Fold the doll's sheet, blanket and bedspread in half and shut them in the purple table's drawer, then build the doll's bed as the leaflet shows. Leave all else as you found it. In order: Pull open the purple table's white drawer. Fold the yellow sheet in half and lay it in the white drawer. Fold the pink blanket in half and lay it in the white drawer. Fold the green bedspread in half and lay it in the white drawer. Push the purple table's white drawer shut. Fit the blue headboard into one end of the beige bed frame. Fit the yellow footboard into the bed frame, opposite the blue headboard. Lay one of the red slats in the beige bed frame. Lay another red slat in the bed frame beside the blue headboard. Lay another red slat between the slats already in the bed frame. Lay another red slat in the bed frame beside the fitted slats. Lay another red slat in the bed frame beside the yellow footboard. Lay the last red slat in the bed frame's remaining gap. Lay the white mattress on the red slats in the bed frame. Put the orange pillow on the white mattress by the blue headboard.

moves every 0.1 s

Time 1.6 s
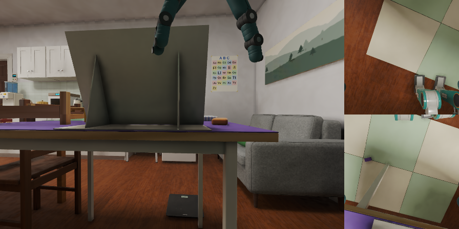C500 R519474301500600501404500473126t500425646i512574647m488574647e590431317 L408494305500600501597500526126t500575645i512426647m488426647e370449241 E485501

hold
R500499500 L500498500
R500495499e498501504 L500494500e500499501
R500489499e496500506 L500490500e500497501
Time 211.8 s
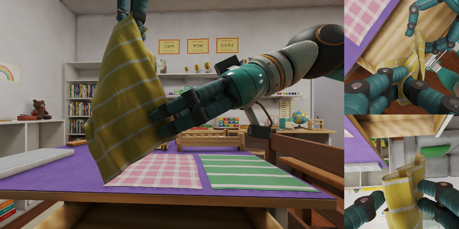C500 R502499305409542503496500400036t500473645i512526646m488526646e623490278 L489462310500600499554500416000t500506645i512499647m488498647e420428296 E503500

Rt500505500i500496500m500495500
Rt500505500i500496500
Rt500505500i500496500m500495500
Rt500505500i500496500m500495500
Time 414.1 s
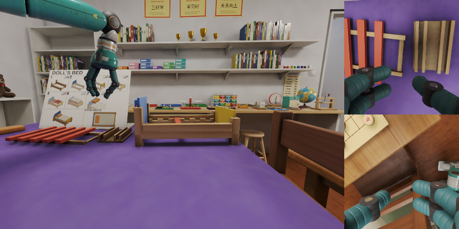C508 R604492246505600507445509417025t500478645i512521646m488521647e626441173 L439498381480598501597520491024t500521645i512480646m488480646e406446321 E534509

L472528497500501503500
L474535498501501502500
L477539498501501502500
L481538498501501502500
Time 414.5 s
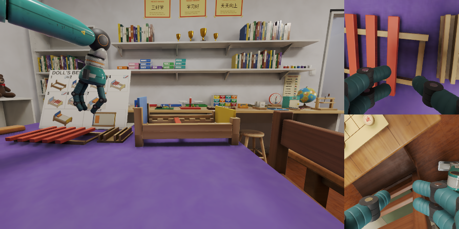C508 R604492246505600507445509417025t500478645i512521646m488521647e626441173 L427513380476597502596524489024t500521645i512480646m488480646e401448317 E534509

L486533498
L492524499501500501500
L496515499
L499507500
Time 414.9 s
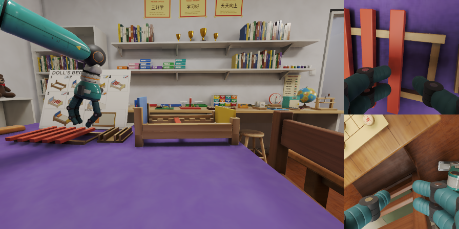C508 R604492246505600507445509417025t500478645i512521646m488521647e626441173 L423524380474597502596526489024t500521645i512480646m488480646e400449317 E534509

hold
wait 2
Lt500488499i500490501m500490501
Lt500487498
Lt500486497i500490501m500490501
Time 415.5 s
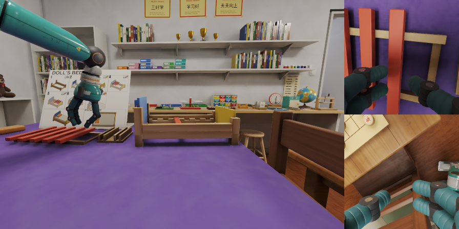C508 R604492246505600507445509417025t500478645i512521646m488521647e626441173 L423524380474597503596526489022t500513645i512474647m488474647e400449317 E534509

Lt500486495i500491500m500490500
Li500491499m500491499
Li500491499m500491499
Lt500497499
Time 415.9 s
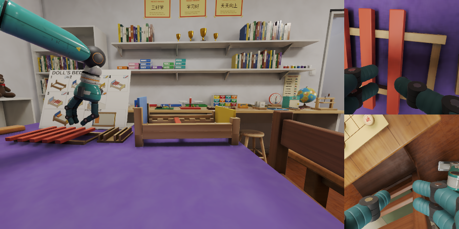C508 R604492246505600507445509417025t500478645i512521646m488521647e626441173 L423524380474597503596526489019t500500640i512464647m488464647e400449317 E534509

hold
hold
L499502500
L499505499
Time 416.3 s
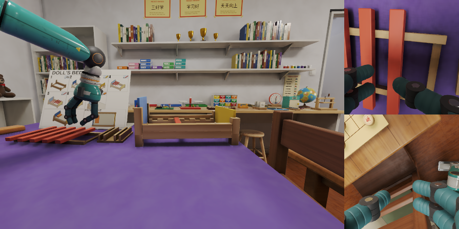C508 R604492246505600507445509417025t500478645i512521646m488521647e626441173 L423525380474597503596526489021t500499640i512461646m488461646e400449317 E534509

L499508499
L498509499501501500500
L498510499
L499510500
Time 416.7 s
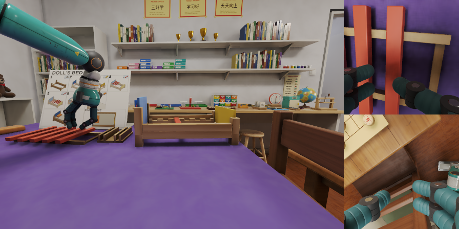C508 R604492246505600507445509417025t500478645i512521646m488521647e626441173 L422529379474597504596526488021t500499640i512461646m488461646e399449317 E534509

L500510500
L500510500
L500510500
L500510500
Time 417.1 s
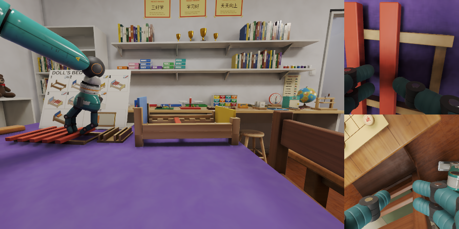C508 R604492246505600507445509417025t500478645i512521646m488521647e626441173 L422533379474597504596526488021t500499640i512461646m488461646e400450318 E534509

L500508500
L500506500
L500503500
hold
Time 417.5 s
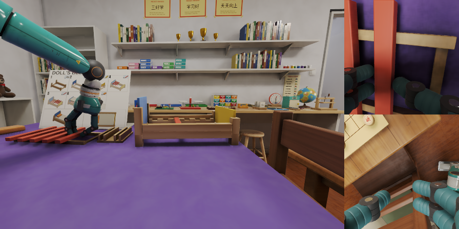C508 R604492246505600507445509417025t500478645i512521646m488521647e626441173 L422535379474597504596526488021t500499640i512461646m488461646e401450318 E534509

L500500500
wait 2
Lt500495497i500510500m500510500
hold
Li500510500m500510500
Lt500495497i500510500m500510500
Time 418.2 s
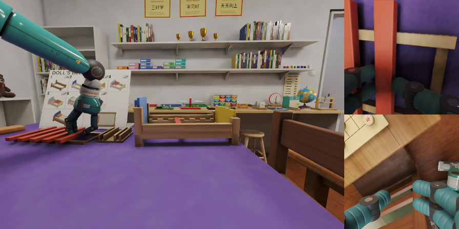C508 R604492246505600507445509417025t500478645i512521646m488521647e626441173 L422535379474597504596526488015t500498639i512465647m488466647e401450318 E534509

Lt500494497i500510500
Lt500492496i500510499
Lt500491496
Lt500490495
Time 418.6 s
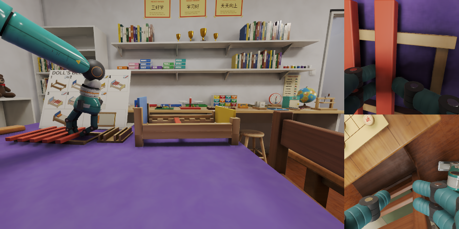C508 R604492246505600507445509417025t500478645i512521646m488521647e626441173 L422535379474597504596526489014t500497640i512466648m488466648e401450318 E534509

Lt500489494m500509499
hold
hold
L500498500
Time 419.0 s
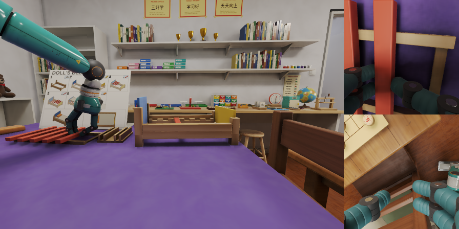C508 R604492246505600507445509417025t500478645i512521646m488521647e626441173 L422535379474597504596526488014t500496639i512465648m488465648e401450318 E534509

L500494500
L500486501
L500478501
L502472501
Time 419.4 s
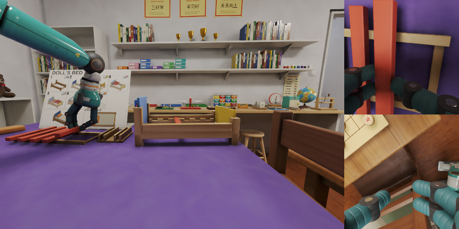C508 R604492246505600507445509417025t500478645i512521646m488521647e626441173 L422528379474597504596526489014t500496639i512465648m488465648e400449317 E534509

L506469501
L513467502499499500500
L519466503
L525468503499499500500
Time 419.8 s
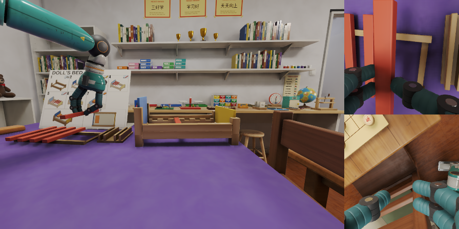C508 R604492246505600507445509417025t500478645i512521646m488521647e626441173 L429514380475597503596526489014t500496639i512465648m488465648e400448317 E534509

L529470503499498500500
L531473503499498500500
L531476503499498500500
L531480503
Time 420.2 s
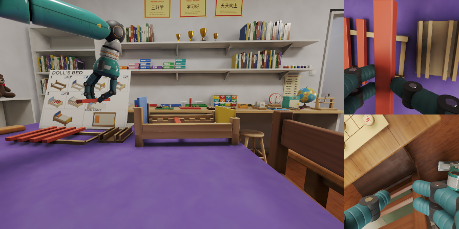C508 R604492246505600507445509417025t500478645i512521646m488521647e626441173 L442502382475597501596525492014t500496639i512465648m488465648e407448323 E534509

L532482504500499500500e522495514
L534483504500498500500e524495514
L536483503
L537486503501499500500
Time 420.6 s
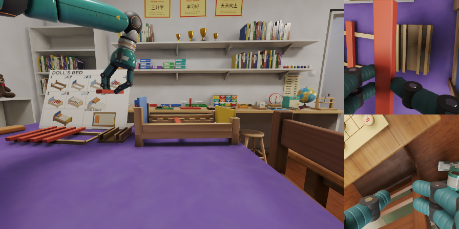C508 R604492246505600507445509417025t500478645i512521646m488521647e626441173 L457495383475597500597525494014t500496639i512465648m488465648e417447330 E534509

L538487504501499500500
L538490504500498500500
L539492504
L539496504501498500500
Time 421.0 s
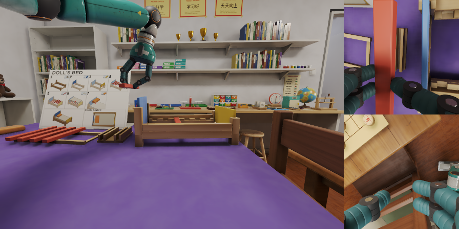C508 R604492246505600507445509417025t500478645i512521646m488521647e626441173 L473491385475597500597525496014t500496639i512465648m488465648e430446335 E534509

L539500503501498500500
L542505503501497500500
L543510503500496500500e541499507
L538515503500496501500e537497503
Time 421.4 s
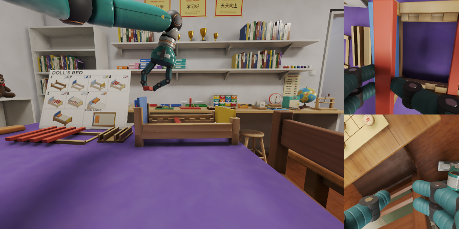C508 R604492246505600507445509417025t500478645i512521646m488521647e626441173 L491494386474597499597526501014t500496639i512465648m488465648e446447339 E534509

L529518503501496500500e527504503
L513525502e510510503
L499532501
L491535500500500500500
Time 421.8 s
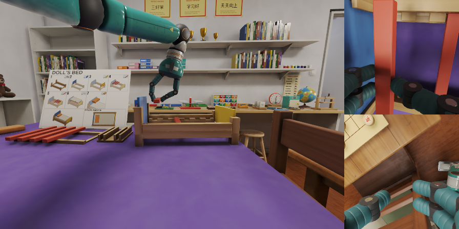C508 R604492246505600507445509417025t500478645i512521646m488521647e626441173 L495505387474597499597526504014t500496639i512465648m488465648e453449340 E534509

L490535500
L491530500
L493524500
L495516500
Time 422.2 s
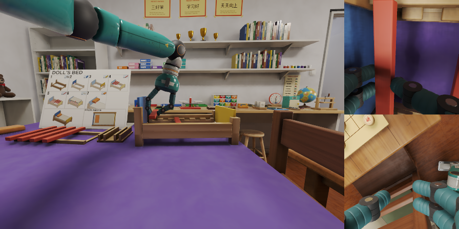C508 R604492246505600507445509417025t500478645i512521646m488521647e626441173 L492516387474597499597526504014t500496639i512465648m488465648e449455341 E534509

L497509500
L498504500
hold
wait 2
L500500500500500501500
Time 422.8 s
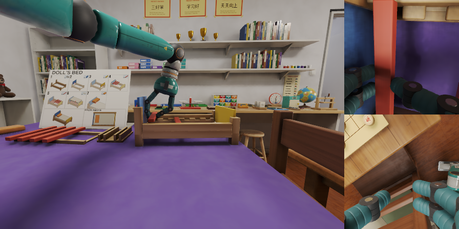C508 R604492246505600507445509417025t500478645i512521646m488521647e626441173 L491519387474597499597526504014t500496639i512465648m488465648e448456341 E534509

L500501500499500503500
L501501500499500504500
L501501500499500503500
hold
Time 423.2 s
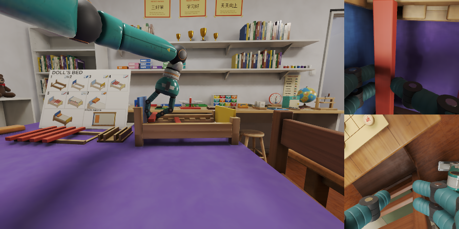C508 R604492246505600507445509417025t500478645i512521646m488521647e626441173 L491519387470595498595530504014t500496639i512465648m488465648e451456341 E534509

L499500500500500501500
hold
hold
L501500500
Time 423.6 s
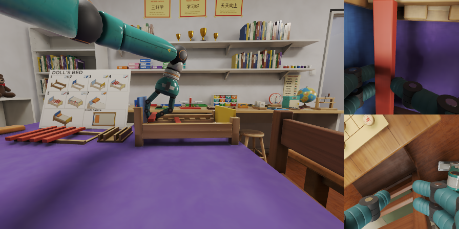C508 R604492246505600507445509417025t500478645i512521646m488521647e626441173 L491519387469595498595531504014t500496639i512465648m488465648e451456341 E534509

L501501500
L500502500499499500500
L500504500
L500505500
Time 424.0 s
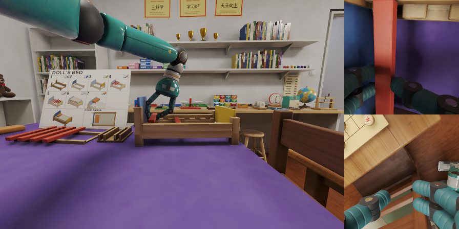C508 R604492246505600507445509417025t500478645i512521646m488521647e626441173 L491521387469595497595531504014t500496639i512465648m488465648e452457342 E534509

L500505500
L500505500
L500506500
L500506500
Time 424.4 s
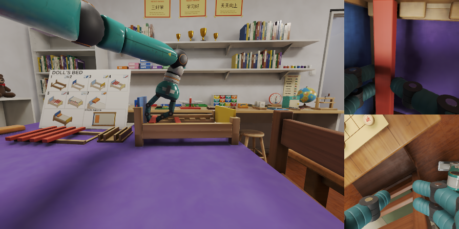C508 R604492246505600507445509417025t500478645i512521646m488521647e626441173 L491523387469595497595531504014t500496639i512465648m488465648e452458342 E534509

L500505500
L500505500
L500505500
L500505500
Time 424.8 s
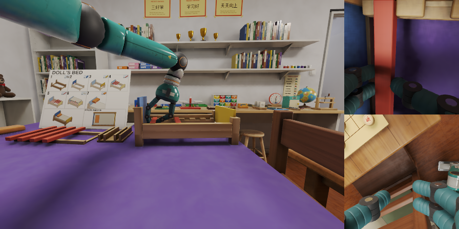C508 R604492246505600507445509417025t500478645i512521646m488521647e626441173 L491525387469595497595531504014t500496639i512465648m488465648e452459342 E534509

L500504500
L500503500
L500500500
hold
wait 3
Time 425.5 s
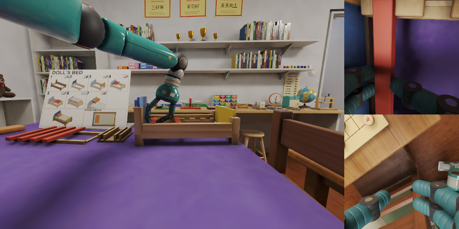C508 R604492246505600507445509417025t500478645i512521646m488521647e626441173 L491526387469595497595531504014t500496639i512465648m488465648e452459342 E534509

hold
Lt500509505i500494500m500494500
Lt500515508i500491500m500491500
Lt500518508i500489500m500489500
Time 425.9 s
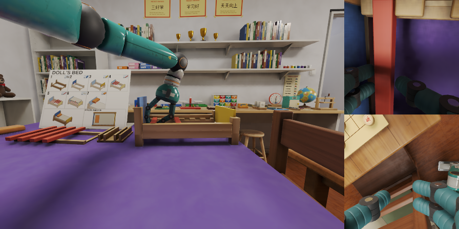C508 R604492246505600507445509417025t500478645i512521646m488521647e626441173 L491526387469595497595531504023t500501643i512462648m488461648e452459342 E534509

Lt500510504i500494499m500495499
Lt500498498i500500499m500501499
Lt500492497i500505499m500506499
Lt500492497i500507499m500508499
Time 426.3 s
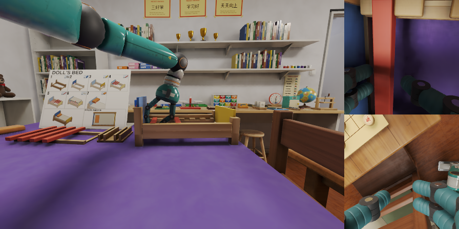C508 R604492246505600507445509417025t500478645i512521646m488521647e626441173 L491526387469595497595531504029t500506645i512460647m488460647e452459342 E534509

Lt500495498i500509499m500504500
Lt500498499i500502500m500501500
Lt500500499i500498500m500497500
Li500495501m500498500
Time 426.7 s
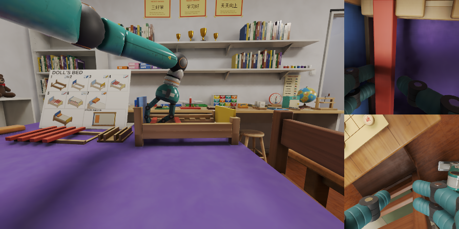C508 R604492246505600507445509417025t500478645i512521646m488521647e626441173 L491526387469595497595531504024t500503643i512463647m488462647e452459342 E534509

Li500494501
L500498500i500498500
L500489500
L502478500i500502499
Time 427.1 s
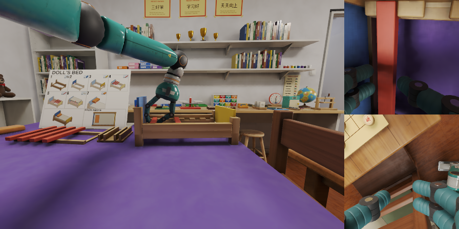C508 R604492246505600507445509417025t500478645i512521646m488521647e626441173 L491522387469595497595531504026t500504643i512460647m488461647e452458342 E534509

L506469500
L509465500
L508463499500500499500
L503464499500500497500
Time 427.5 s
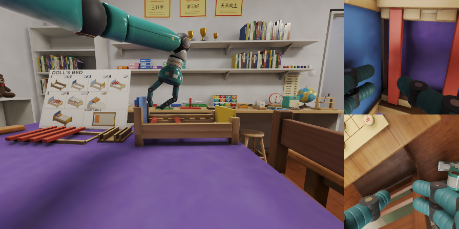C508 R604492246505600507445509417025t500478645i512521646m488521647e626441173 L494507387471596497595529504025t500504643i512461647m488461647e454453341 E534509

L500467499500500495500
L499473499500500495500
L500484499
hold
